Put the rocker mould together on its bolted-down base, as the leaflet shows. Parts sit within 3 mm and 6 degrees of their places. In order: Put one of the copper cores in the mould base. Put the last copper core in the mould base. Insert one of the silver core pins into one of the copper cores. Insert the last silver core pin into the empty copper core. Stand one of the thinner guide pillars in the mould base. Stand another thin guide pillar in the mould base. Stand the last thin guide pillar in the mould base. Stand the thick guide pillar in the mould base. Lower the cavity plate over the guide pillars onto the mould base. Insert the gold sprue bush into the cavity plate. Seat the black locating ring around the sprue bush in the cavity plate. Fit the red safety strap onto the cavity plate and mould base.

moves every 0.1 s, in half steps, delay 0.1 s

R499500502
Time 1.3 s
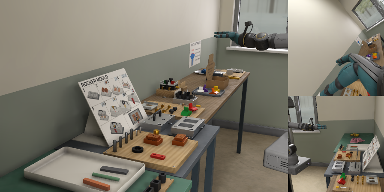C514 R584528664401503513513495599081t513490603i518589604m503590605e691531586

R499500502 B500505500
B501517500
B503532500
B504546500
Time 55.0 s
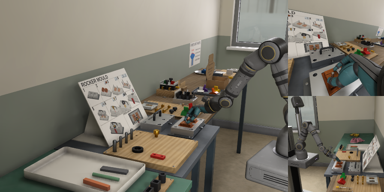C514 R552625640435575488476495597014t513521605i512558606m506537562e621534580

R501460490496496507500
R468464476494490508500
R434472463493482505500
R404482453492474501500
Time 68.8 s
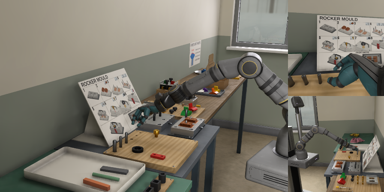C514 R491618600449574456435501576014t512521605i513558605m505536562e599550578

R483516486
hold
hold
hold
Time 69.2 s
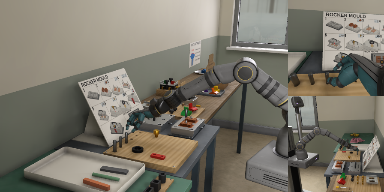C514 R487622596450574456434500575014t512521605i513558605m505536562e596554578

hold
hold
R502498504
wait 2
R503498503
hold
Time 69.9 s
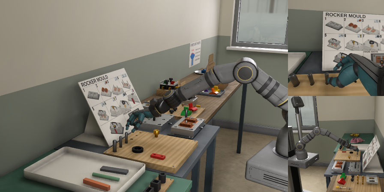C514 R487622596450574456434500575014t512521605i513558605m505536562e596554578

hold
hold
R494508495
R488516490
R485524487
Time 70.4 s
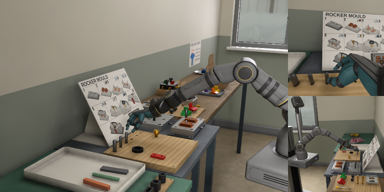C514 R486622596450574456434500575014t512521605i513558605m505536562e596554578

R485522487
R486520488
R488518490
hold
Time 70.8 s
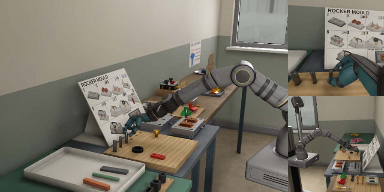C514 R484626594450574456434500575014t512521605i513558605m505536562e594557578

R497506497
hold
hold
hold
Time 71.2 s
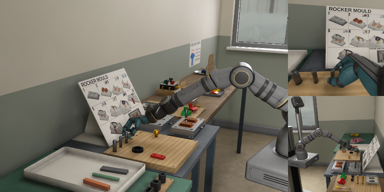C514 R483628593450574456434500575014t512521605i513558605m505536562e593558578

Rt500506500i500495500
hold
Ri500494500
Rt500505500i500494500
Rt500505500i500494500
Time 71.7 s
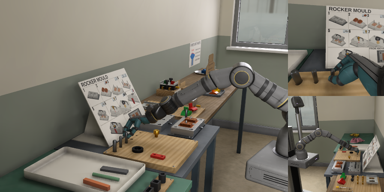C514 R483628593450574456434500575006t512526605i513553606m505536562e593558578

Rt500505500i501494500
Rt500502499i500497499
Rt501506498i501494498
Rt501510496i502490496m500500497
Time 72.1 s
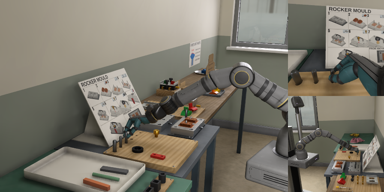C514 R483627593450574456434500575002t512528605i513550606m505536562e593558578

Rt501512496i502489496
R502488501
R502468501t501512496i501489496m500500497
R505448504i502489496
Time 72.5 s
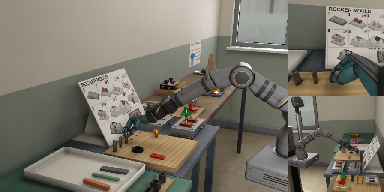C514 R483627593450574456434500575001t512529604i514549605m505537559e593558578

R512432508499502502500m500500497
R532428524496510502500
R562432547494518500500
R591446569494524498500m500500498
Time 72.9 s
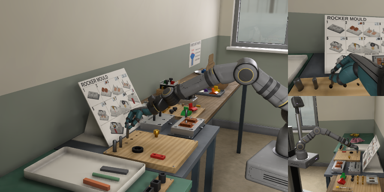C514 R485617595448573456436500577001t512529604i514549606m505537556e595554574

R610462580495526496500
R618478587497526495500
R622490588501524496500t502511497m500501498e577446523
R618498584503522497500e575454529
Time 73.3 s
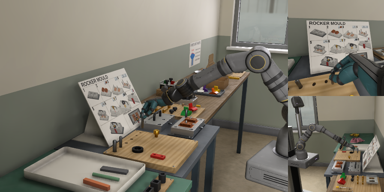C514 R502610608443573462447503585001t512530604i514549606m505537555e607542575

R612502579504520498500e564464517
R603502574506518500500
R604504575507518501500
R609504579507518504500
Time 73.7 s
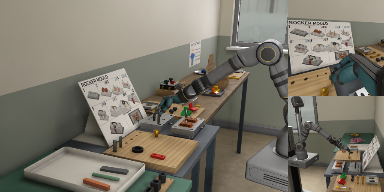C514 R520610621440574471457501590001t512529605i514549606m505538553e617536578

R606510576505518504500
R591520566502516501500
R561530546498512499500t503512496
R533536526
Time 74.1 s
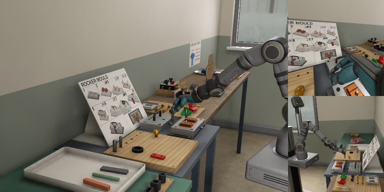C514 R536612633436574478466499594001t512529605i514549606m505538553e622533576

R514528512
R505516504
hold
hold
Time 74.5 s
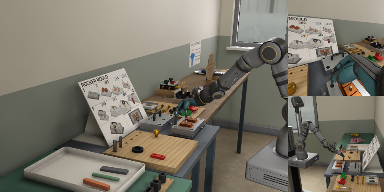C514 R539617635436574479468499595001t513529605i514549606m505538553e620534576

hold
hold
hold
R497500500
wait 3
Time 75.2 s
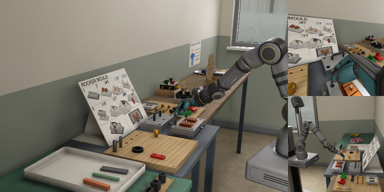C514 R538617635436574479468499595001t513529605i514549606m505538553e620534576

hold
R500500500
R501502498
R501502498501500498500
R503504500
R502506501
R502510501
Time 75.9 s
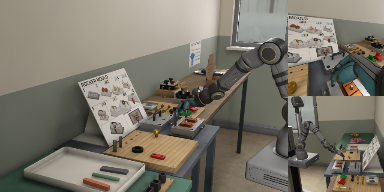C514 R539617634437575479468499595001t513529605i514549606m505538553e620534576

R500512500
R500514500
R502518501
R500520503
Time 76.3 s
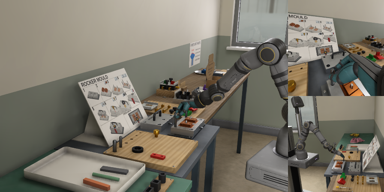C514 R539619634437575479468499595001t513529605i514549606m505538553e618535576

R500522503
R500522503
R502518501
R500514500
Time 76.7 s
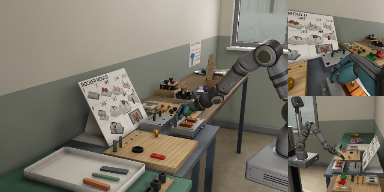C514 R539623635437575479468499595001t514529605i514549606m505538553e615537576

hold
hold
hold
hold
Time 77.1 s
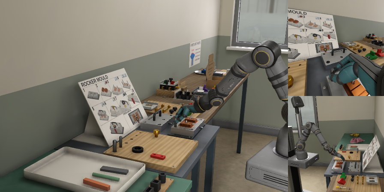C514 R539625634437575479468499595001t514529605i514549606m505538553e614538576

R502500501t501506498i500494498
Rt501500500i500499500
Rt500499500i500501500
Rt500499500i500502500
Rt500498500i500502500
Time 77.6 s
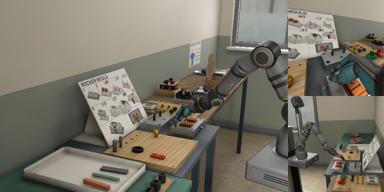C514 R539625634437575479468499595003t514528605i514550606m505538553e614538576

Rt500497500i500503500
Rt500493500i500507500m500499503
Ri499506500m500498504
Rt499496500m500498506
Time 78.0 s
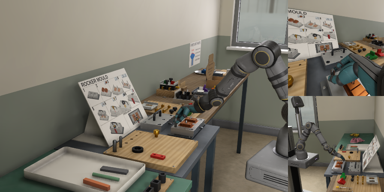C514 R539625634437575479468499595008t513525605i514553606m505538554e614538576

Rm500500505
Rm500500503
Rm500500502
Rm500500502
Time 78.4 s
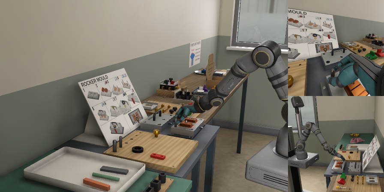C514 R539625634437575479468499595013t513521605i513558606m505536560e614538576

hold
R507492504
R518478507m500501501
R526462506497500503500
R526450501495502506500
R500450484492498509500
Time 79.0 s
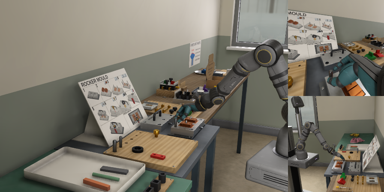C514 R541622635437575479468499595014t513521605i513558606m505536562e617536576

R464462462492488506500
R431478442494478500500
R406488428495472496500
R393494420498468493500
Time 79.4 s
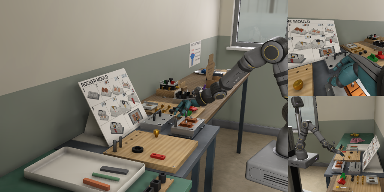C514 R537615630435571473464502593014t513521605i513558606m505537562e622534576

R387498417500468494500
R385498416501470496500
R386498414503472497500
R386498414504474498500
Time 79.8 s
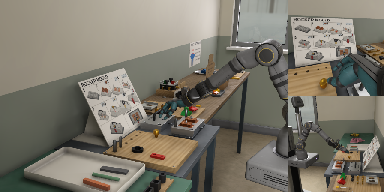C514 R520615616444574462448504585014t513521605i513558606m505537562e615537576

R386498414504476501500
R386500414503480503500
R388502413502482504500
R394512415502482504500
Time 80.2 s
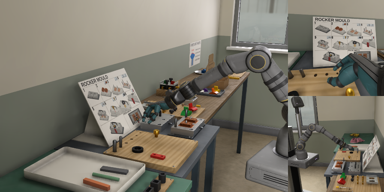C514 R501615602450575457437502577014t513521605i513558606m505537562e606543575

R406524423502484504500
R424534438502488504500
R447536455500492503500
R468528473
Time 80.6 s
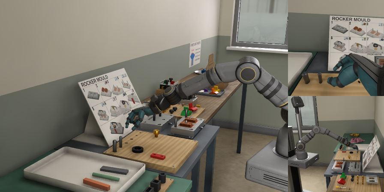C514 R485618589453575453430500571014t513521605i513558606m505537562e595553571

R485516487
hold
hold
hold
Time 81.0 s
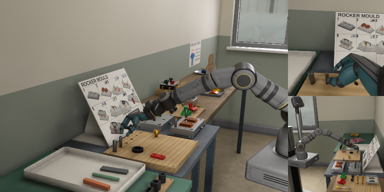C514 R481622585453574452428500570014t513521605i513558606m505537562e592558570

hold
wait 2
R503496503
hold
hold
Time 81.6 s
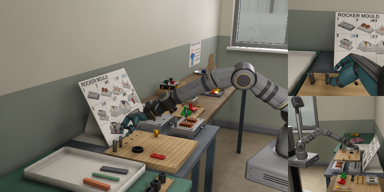C514 R481622585453574452428500570014t513521605i513558606m505537562e592558570

hold
R495510496
R489518491
R486524486
R486520486
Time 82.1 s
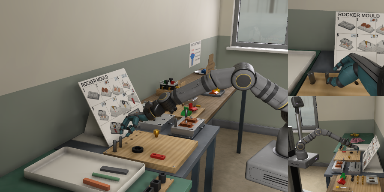C514 R481623585453574452428500570014t513521605i513558606m505537562e592558570

R488520487
R489516488
R492512494
hold
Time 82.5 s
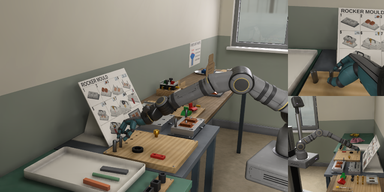C514 R478627582453574452428500570014t513521605i513558606m505537562e590562569

hold
hold
Rt500504500i500495500
Rt500506500i500493500
Rt500506500i500493500
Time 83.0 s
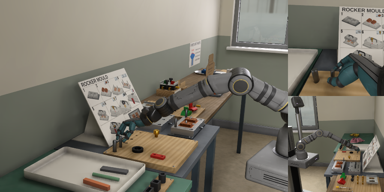C514 R478627582453574452428500570013t513521605i513557606m505537562e589563569

Rt500506499i500492499
Rt500506500i501492500
Rt500505500i501493500
Rt501503499i501496498
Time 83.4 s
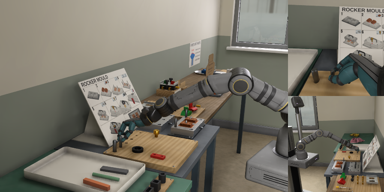C514 R478627582453574452428500570003t513527605i513549606m505537562e589563569

R502500501t501507497i501492496m500500498
Rt501512496i502489495m500500497
Rt501512496i502490496
R502494501t501512496i502489496m500500497
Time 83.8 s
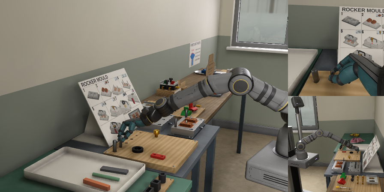C514 R478628582453574452428500570002t513528605i513548605m505537561e589563569

R502478501m500500497
R502458501
R506438505500502500500
R514424512499504502500m500500497
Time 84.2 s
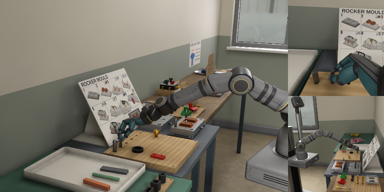C514 R478625582453574452429500570001t513528604i514548605m505537557e590562568

R537420531496512502500
R561422552494520500500
R585434572494526498500m500500498e562424492
R601450585494528495500e566428493
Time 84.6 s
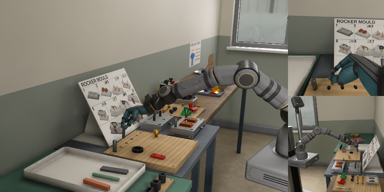C514 R482613586450573454432500574001t513528604i514548605m505537555e595554566

R608466592495530493500
R613478596497530495500
R616486595500530494500
R617494597501530496500
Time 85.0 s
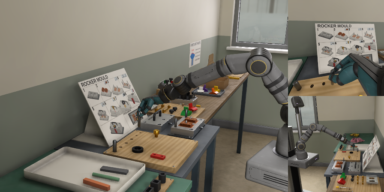C514 R498606600445573460445504584001t513528604i514548605m506537553e606542566

R617498597504528495500
R616500598505528497500
R616500598507526498500
R614502597506526500500
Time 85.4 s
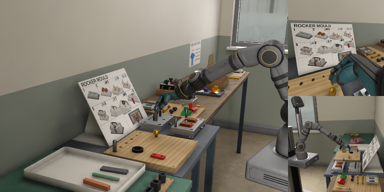C514 R517605616440575471460504591001t513528604i514548605m506537553e617535570

R608502592507524501500e557480522
R602502584507524501500e540486502
R599502581507522501500
R605502586507524504500
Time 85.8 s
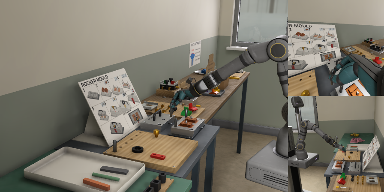C514 R534605631437575482473500596001t513528604i514548605m506537553e627531574

R608502592507524504500
R611502594507526504500
R613504596505526504500
R613512596502526504500
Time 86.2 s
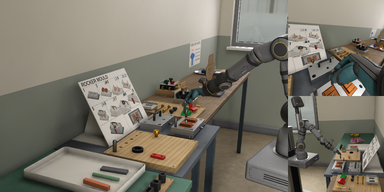C514 R552606645434575493486496599001t513528604i514548605m506537553e630530572

R603526589497524503500
R584544574493520499500
R560552553491514498500
R532552530
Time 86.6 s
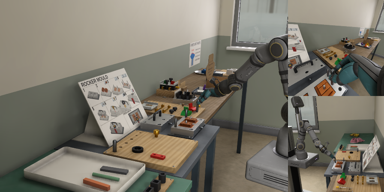C514 R569609660432573502499497600001t513528604i514548605m506537553e628531575

R514540514
R505524504
hold
hold
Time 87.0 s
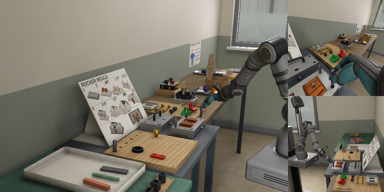C514 R573616664433574502503499600001t513528604i514548605m506537553e621534578

hold
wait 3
R497502500
hold
hold
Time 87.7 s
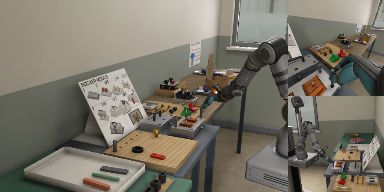C514 R573617664433574502503499600001t513528604i514548605m506537553e621534578

Rt502511496m500501499
R500498500
hold
hold
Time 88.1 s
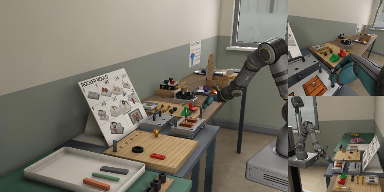C514 R572617664433574502503499600002t513528604i514548605m506538552e620534578

R500502500498500499500
R502506501498500496500
R502510501
R502512501
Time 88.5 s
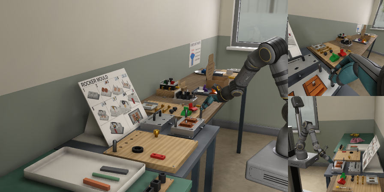C514 R573617663434575502503500600002t513528604i514548605m506538552e620534578

R500512500
R500514500
R500516500
R502520501
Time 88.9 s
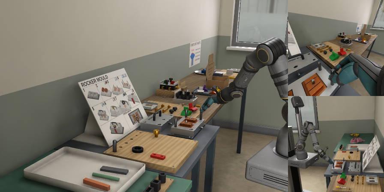C514 R573620663434575502503500600002t513528604i514548605m506538552e619535578

R500522503
R502524501
R499518502
R500514500
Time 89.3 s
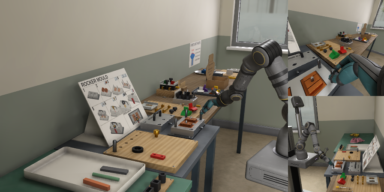C514 R573623663434575502503500600002t513528604i514548605m506538552e615537579

hold
hold
hold
hold
Rt501506498i501495498
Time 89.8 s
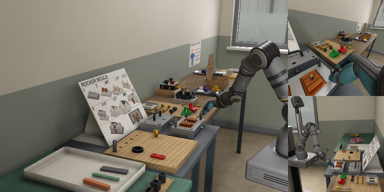C514 R573625663434575502503500600002t513528604i514548605m506538552e613538579

Rt499500500i500499500
Rt500499500i500501500
Rt500498500i500501500
Rt501498500i500502500
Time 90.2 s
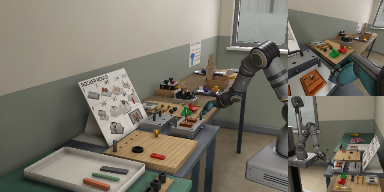C514 R573625663434575502503500600004t513527604i514549606m506538552e613538579

Rt501497500i500503500
Rt500492500i499510500m500499504
Rt499494500m500499503
Rm500499507
